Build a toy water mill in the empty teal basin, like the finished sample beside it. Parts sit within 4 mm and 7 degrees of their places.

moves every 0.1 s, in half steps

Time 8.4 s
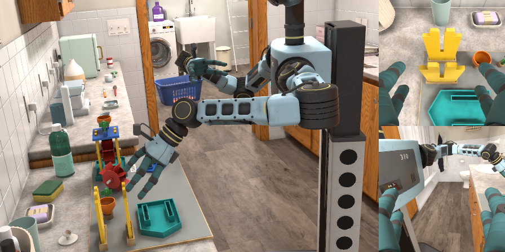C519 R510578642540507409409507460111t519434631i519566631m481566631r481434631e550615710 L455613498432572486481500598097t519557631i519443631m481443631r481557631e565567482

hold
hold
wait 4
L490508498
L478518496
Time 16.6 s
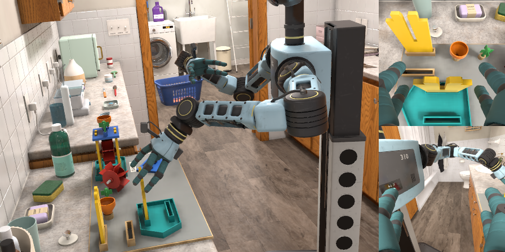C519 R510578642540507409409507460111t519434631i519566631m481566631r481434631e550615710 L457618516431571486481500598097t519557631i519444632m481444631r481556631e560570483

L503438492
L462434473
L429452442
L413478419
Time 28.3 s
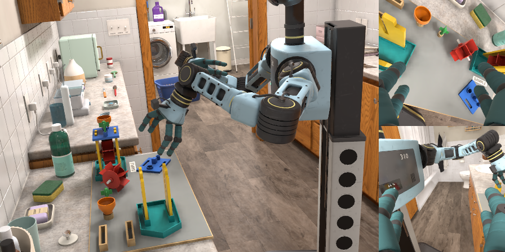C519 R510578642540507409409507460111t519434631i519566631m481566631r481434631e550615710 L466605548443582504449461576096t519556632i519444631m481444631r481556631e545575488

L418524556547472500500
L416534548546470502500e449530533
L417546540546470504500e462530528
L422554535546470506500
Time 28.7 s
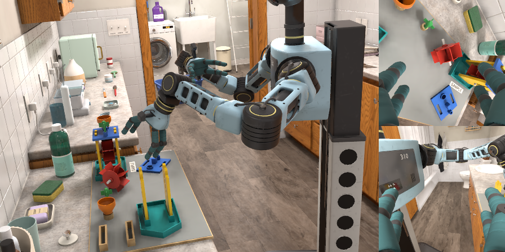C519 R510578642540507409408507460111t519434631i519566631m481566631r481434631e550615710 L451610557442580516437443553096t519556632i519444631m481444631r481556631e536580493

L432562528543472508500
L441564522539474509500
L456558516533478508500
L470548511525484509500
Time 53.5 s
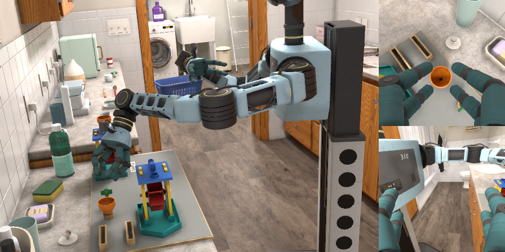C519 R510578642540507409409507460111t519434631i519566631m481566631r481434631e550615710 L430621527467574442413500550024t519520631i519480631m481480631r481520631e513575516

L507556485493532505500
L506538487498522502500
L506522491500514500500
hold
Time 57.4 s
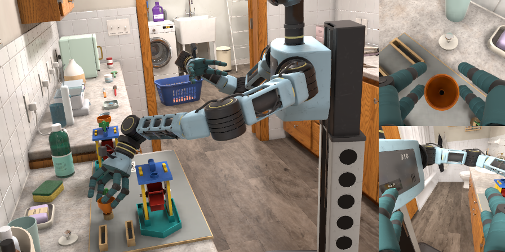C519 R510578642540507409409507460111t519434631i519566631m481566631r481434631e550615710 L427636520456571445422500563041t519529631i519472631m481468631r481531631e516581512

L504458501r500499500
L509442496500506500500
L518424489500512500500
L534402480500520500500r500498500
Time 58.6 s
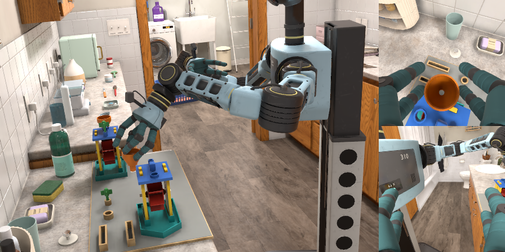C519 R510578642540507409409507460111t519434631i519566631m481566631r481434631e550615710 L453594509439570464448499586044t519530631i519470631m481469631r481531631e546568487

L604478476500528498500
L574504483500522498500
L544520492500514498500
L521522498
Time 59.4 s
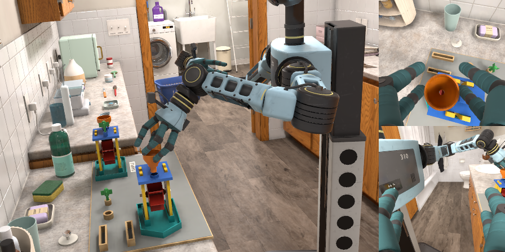C519 R510578642540507409409507460111t519434631i519566631m481566631r481434631e550615710 L465596507436571471459500591044t519530631i519470631m481469631r481531631e564569482

hold
L504502503
L504506503m500504500
L504510503r500496500
L504514503
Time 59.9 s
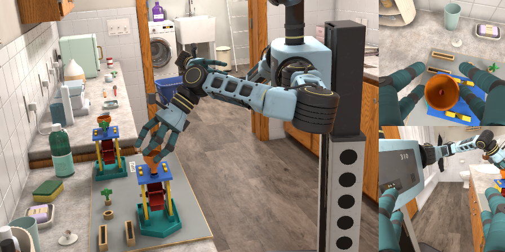C519 R510578642540507409409507460111t519434631i519566631m481566631r481434631e550615710 L465597507436571471459500591044t519530631i519470631m481469631r481531631e564569482

L502520500r500496499
L502524500502500498500
L500524500503500496500
L500522500503500494500m500504499
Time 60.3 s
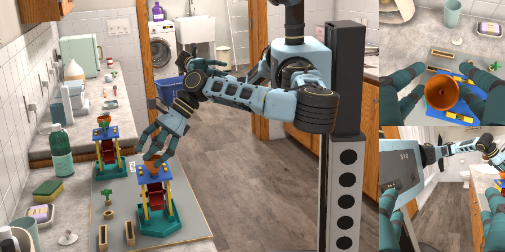C519 R510578642540507409409507460111t519434631i519566631m481566631r481434631e550615710 L465600507436571472459499591044t519530631i519470631m481469632r481531631e565569482

L500516500
hold
hold
hold
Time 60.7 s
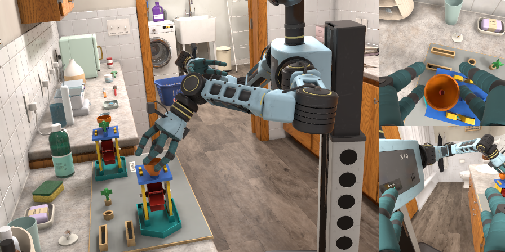C519 R510578642540507409409507460111t519434631i519566631m481566631r481434631e550615710 L465602507437573472459499591044t519530631i519470631m481469631r481531631e564569482

hold
hold
Lr500496500
L502500502
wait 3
Lt500509500i500491500m500494500r500505500
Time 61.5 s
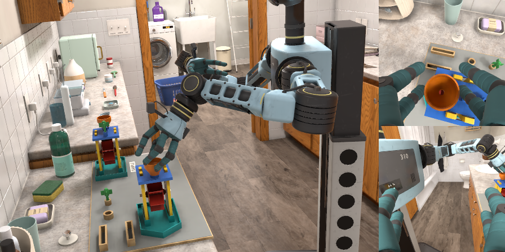C519 R510578642540507409409507460111t519434631i519566631m481566631r481434631e550615710 L464602507438573472459499591044t519531631i519470631m481469631r481531631e564569482

Lm500492500r500507500
Lm500492500r500508500
hold
L502498500r500503500
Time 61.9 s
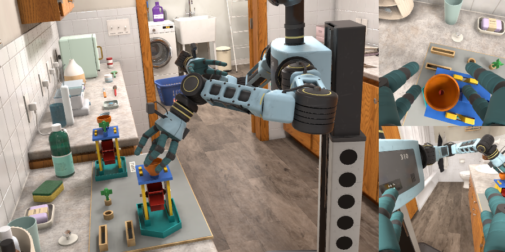C519 R510578642540507409409507460111t519434631i519566631m481566631r481434631e550615710 L464603507438573473459499591061t519539631i519462631m481461631r481539631e564569482

Lm500499500
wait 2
L508490503
L517478509
L522462514500502500500
L525450519500506500500
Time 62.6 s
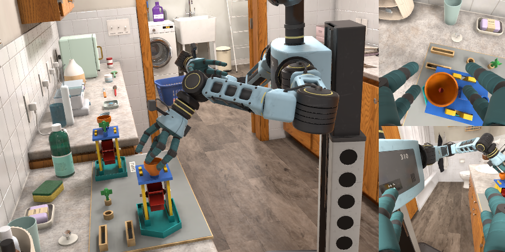C519 R510578642540507409409507460111t519434631i519566631m481566631r481434631e550615710 L466600508437573473459499591061t519539631i519461631m481461631r481539631e565569482

L509438528500514498500
L482428541501526494500
L451434556501538492500
L422450569502546490500
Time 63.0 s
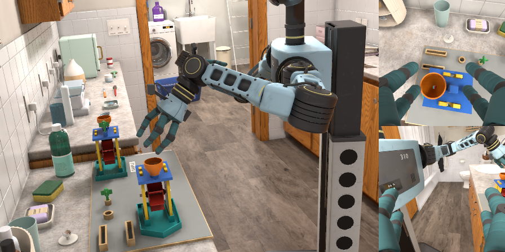C519 R510578642540507409409507460111t519434631i519566631m481566631r481434631e550615710 L465591513437575480469500595061t519539631i519461631m481461631r481539631e561568483

L409484575502550490500
Re498500500 L405518576502550490500e411492528
L410554569502550490500
L415578562499550492500
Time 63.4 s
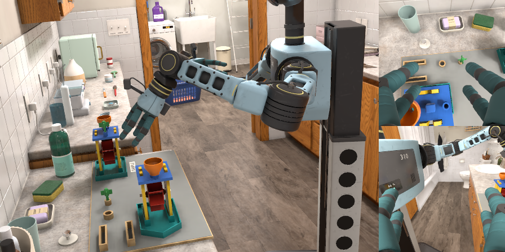C519 R510578642540507409409507460111t519434631i519566631m481566631r481434631e550615710 L450591525439579497495500600061t519539631i519461631m481461631r481539631e547567487

L423596555499552492500
L428606548499552492500
L435614545498552491500
L437620541498552491500
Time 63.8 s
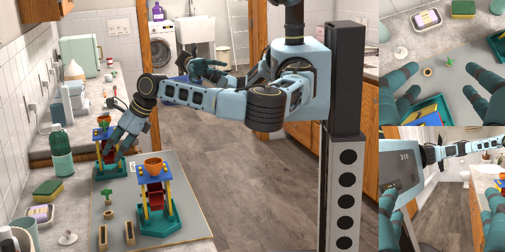C519 R510578642540507409408507460111t519434631i519566631m481566631r481434631e550615710 L439604532444582511519500598061t519539631i519461631m481461631r481539631e537569491

L442618538497550493500
L447614535497546493500
L456600530497540495500
L465580524496532497500
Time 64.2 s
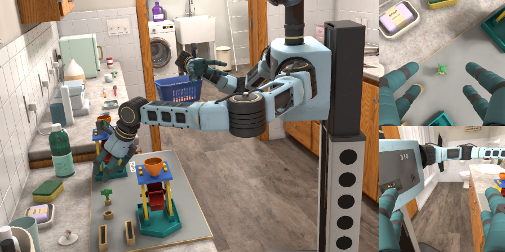C519 R510578642540507409408507460111t519434631i519566631m481566631r481434631e550615710 L429624539454585525547499589061t519539631i519461631m481461631r481539631e527575499

L477556516496522497500
hold
L497514504498506500500
hold
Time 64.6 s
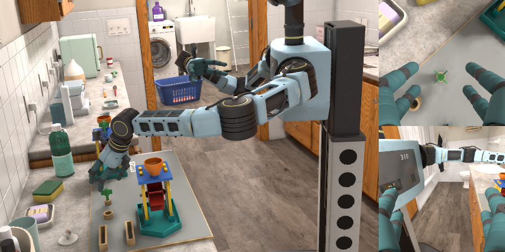C519 R510578642540507409409507460111t519434631i519566631m481566631r481434631e550615710 L426631541457586528555500584061t519539631i519461631m481461631r481539631e523577503

L502500500
hold
hold
L493516507t500488500i500512500m500512500r500488500
L482532511
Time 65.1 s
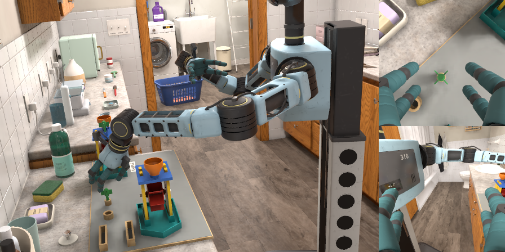C519 R510578642540507409409507460111t519434631i519566631m481566631r481434631e550615710 L426631541457586528555500583057t519537631i519463631m481463631r481537631e523578503

L477544514t500488500i500512500m500512500r500488500
L475542514t500498500i500504500m500505500r500495500
L484530511t500491498i500513497m500513497r500487497
Lt500495500i500505500m500505500r500495500
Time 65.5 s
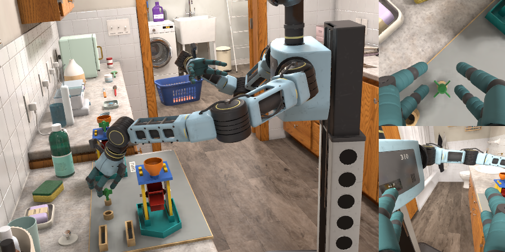C519 R510578642540507409409507460111t519434631i519566631m481566631r481434631e550615710 L422638544458586529555500583034t519526631i519475631m481475631r481525631e519580508

L500506502500500502500t500497499i500505499m500505499r500495499
Lt500487496i500519493m500519493r500481493
L502498500t500500501i500500501m500500501r500500501
Lt500494499i500508498m500508498r500492498
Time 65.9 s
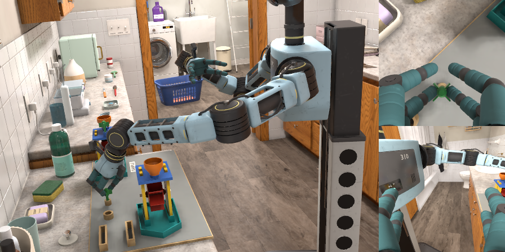C519 R510578642540507409409507460111t519434631i519566631m481566631r481434631e550615710 L422639544457586529555500583011t519515629i519488628m481486628r481514629e519581508

Lt500506502i500491503m500491503r500509503
Lm500493502r500507502
hold
L504496501m500497501r500503501
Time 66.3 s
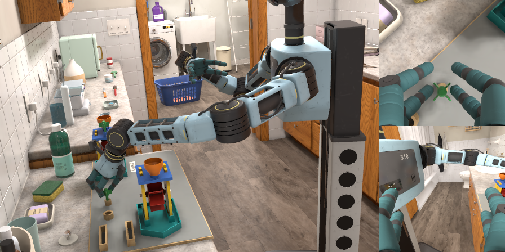C519 R510578642540507409409507460111t519434631i519566631m481566631r481434631e550615710 L422639544457586529555500583024t519521631i519481631m481479631r481521631e519581508

hold
hold
hold
L502498500
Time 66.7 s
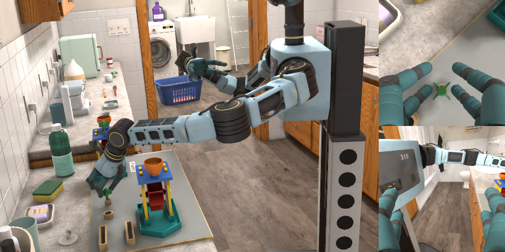C519 R510578642540507409409507460111t519434631i519566631m481566631r481434631e550615710 L422638544457586528555500583025t519521631i519480631m481478631r481522632e519581508

hold
hold
Lt500499500i500501500m500502499r500498499
Lt500495500i500504500m500506499r500494499
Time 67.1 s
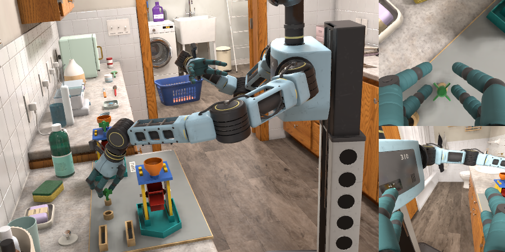C519 R510578642540507409409507460111t519434631i519566631m481566631r481434631e550615710 L422638544457586529555500583025t519521631i519480631m481479631r481521631e519581508

Lm500506500
Lt500495500i500504500r500495500
Lt500495500i500504500m500504500r500496500
Lt500495500i500504500m500505500r500496500
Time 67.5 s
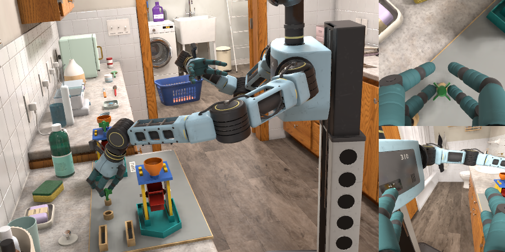C519 R510578642540507409409507460111t519434631i519566631m481566631r481434631e550615710 L422638544457586529555500583014t519515631i519484631m481485631r481515631e519581508

Lt500495500i500504500m500505500r500496500
Lt500495500i500504500m500502500r500498500
Lt500495500i500504500m500499500r500501500
Lt500495500i500504500
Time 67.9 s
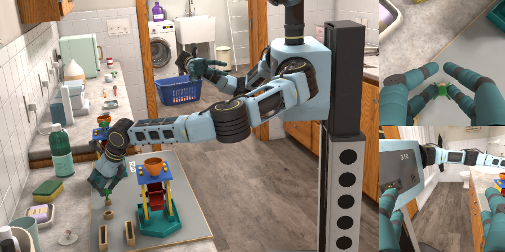C519 R510578642540507409409507460111t519434631i519566631m481566631r481434631e550615710 L422638544457586529555500583005t519509631i519488631m481486632r481514631e519581508

Lt500496500i500504500
Lt500497500i500504500
Li500504500
L502492500i500501499m500503499r500498499
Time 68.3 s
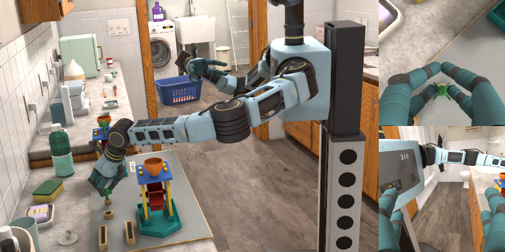C519 R510578642540507409409507460111t519434631i519566631m481566631r481434631e550615710 L422638544457586529555500583000t519505631i519492631m481486631r481515631e519581508

L502482500t500496498i500505498m500507498r500494498
L502470500
L502462500i500505498
L511450498
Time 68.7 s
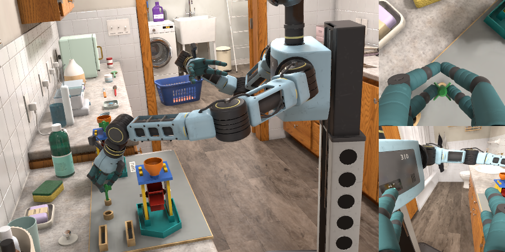C519 R510578642540507409409507460111t519434631i519566631m481566631r481434631e550615710 L422634544457586529555500583000t519504631i519492631m481487631r481514631e519580508

L524436492e517472477
L544420484e532464459
L563408477e549458446
L578402472e562464440
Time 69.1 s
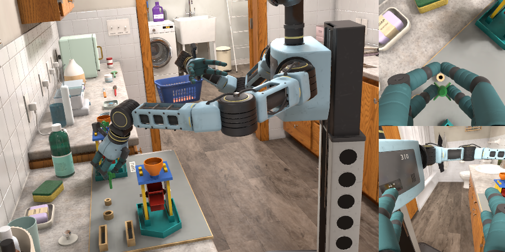C519 R510578642540507409409507460111t519434631i519566631m481566631r481434631e550615710 L426624542456585528555501583000t519504631i519492631m481488631r481514631e524575502

L587398467e568468439
L592398466t500498499i500504498e573472444
L596400463
R502500500 L598402463
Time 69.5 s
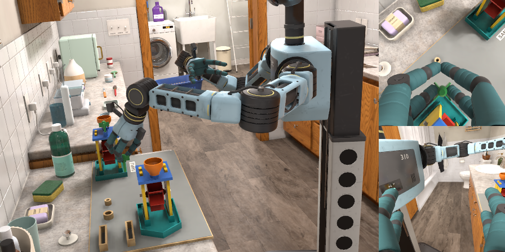C519 R510578642540507409409507460111t519434631i519566631m481566631r481434631e550615710 L440609537456585528555501583000t519505631i519492631m481488631r481514631e535570493

L601408462500502500500
L596418463
L592434466
L572460475
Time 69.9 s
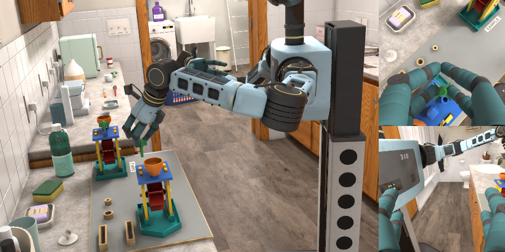C519 R510578642540507409409507460111t519434631i519566631m481566631r481434631e550615710 L456595530456585529556501583000t519505631i519492631m481488631r481514631e547568486

L548490484
L526508493
hold
hold
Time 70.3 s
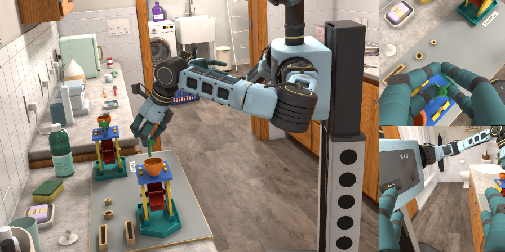C519 R510578642540507409409507460111t519434631i519566631m481566631r481434631e550615710 L460595529456585529556501583000t519505631i519492631m481488631r481514631e553568485

hold
Li500503498
hold
L502500500
L502502500t500498499
L502506500
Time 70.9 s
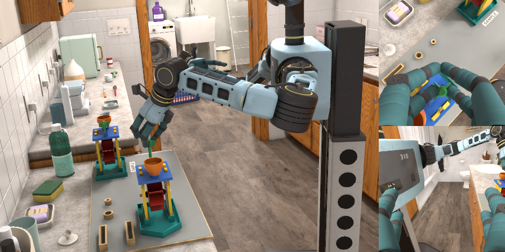C519 R510578642540507409409507460111t519434631i519566631m481566631r481434631e550615710 L460596529456585529556501583000t519504631i519491630m481488631r481514631e553568485

L502510500500498500500
L502514500
L502518502
L502520502
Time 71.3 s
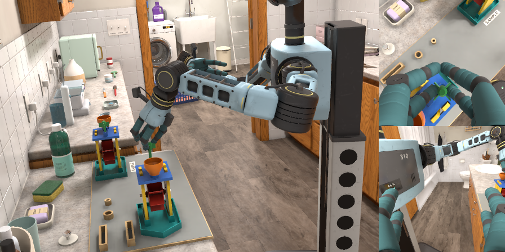C519 R510578642540507409409507460111t519434631i519566631m481566631r481434631e550615710 L460598529456585528555500583000t519504631i519491630m481488631r481514631e553568484

L502522502
L502522500
L502516500498500498500
L502510500
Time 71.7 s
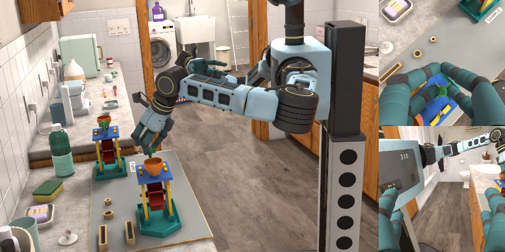C519 R510578642540507409409507460111t519434631i519566631m481566631r481434631e550615710 L460601529456585528555500583000t519504631i519491630m481488631r481514631e554569484

hold
L502500502500500500500
hold
hold
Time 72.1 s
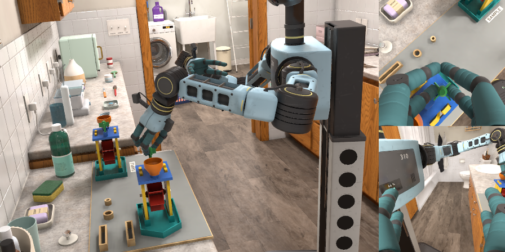C519 R510578642540507409409507460111t519434631i519566631m481566631r481434631e550615710 L460602529457586528555500583000t519504631i519491630m481488631r481514631e553569484

L502500500
hold
hold
L502502500
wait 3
Lt500501499i500501499m500503498r500496499
Lt500509500i500495500m500498499r500501499
Lt500516501i500488501m500493500r500506500
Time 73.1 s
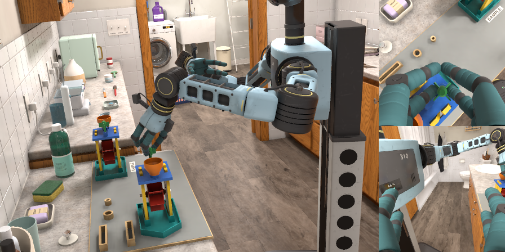C519 R510578642540507409409507460111t519434631i519566631m481566631r481434631e550615710 L460602529457586528555500583000t519507630i519491630m481487631r481514631e553569484

Lt500515501i500487501m500492500r500507500
Lr500506501
hold
Li500499500
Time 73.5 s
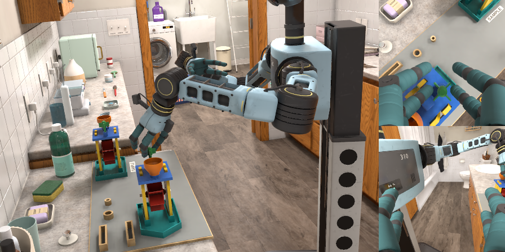C519 R510578642540507409409507460111t519434631i519566631m481566631r481434631e550615710 L460602529457586528555500583027t519522631i519478631m481479631r481521631e553569484

hold
Lt500499500
hold
L509488498
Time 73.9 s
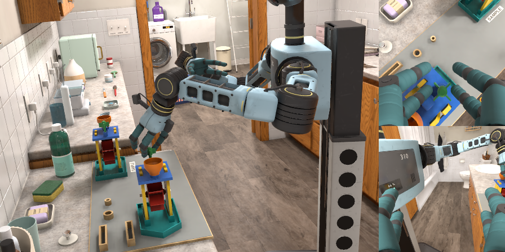C519 R510578642540507409409507460111t519434631i519566631m481566631r481434631e550615710 L460602529457586528555500583027t519521631i519478631m481479631r481521631e553569484

L516474493
L525456486
L534444482
L545432478
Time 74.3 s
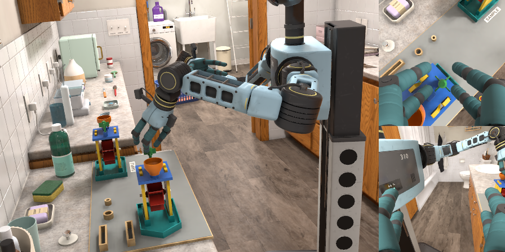C519 R510578642540507409409507460111t519434631i519566631m481566631r481434631e550615710 L463597527457586528555500584026t519521631i519478631m481479631r481521631e556568484

L558422474
L562424475
L557432478
L541454485
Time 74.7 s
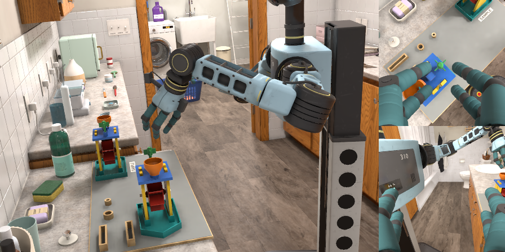C519 R510578642540507409409507460111t519434631i519566631m481566631r481434631e550615710 L471586523456586528555501584026t519521631i519478631m481479631r481521631e562568483

L524472490
hold
hold
hold
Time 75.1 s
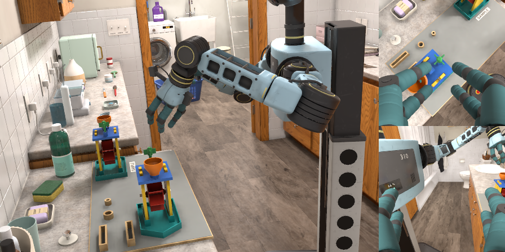C519 R510578642540507409409507460111t519434631i519566631m481566631r481434631e550615710 L474583522457586528555500583026t519521631i519478631m481479631r481521631e563567482

hold
hold
hold
L504498503
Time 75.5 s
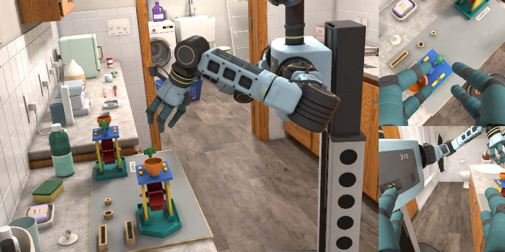C519 R510578642540507409409507460111t519434631i519566631m481566631r481434631e550615710 L474583522457586528555500583026t519521631i519478631m481479631r481521631e563567482

hold
hold
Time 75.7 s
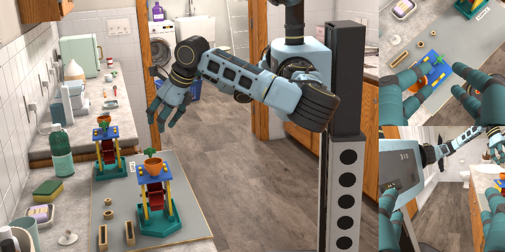C519 R510578642540507409409507460111t519434631i519566631m481566631r481434631e550615710 L474583522457586528555500583026t519521631i519478631m481479631r481521631e563567482

hold
L502498502
done
